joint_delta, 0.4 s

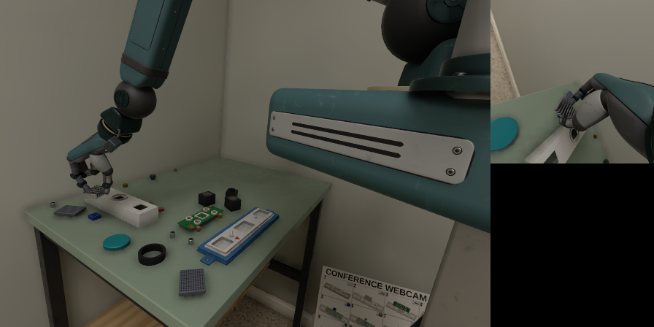R joints -39 53 105 -16 -18, 511 366 906, 16 -11 -98, 61 80 1, 18, tips 15 24 124, 15 68 126, 7 45 63. Torso joints 769. Base. Camera -107 387 1133, 79 -55 -26, -55 -83 8

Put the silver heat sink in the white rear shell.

R500506496498500485t501510498i501490497m500500500 T540 B500500500
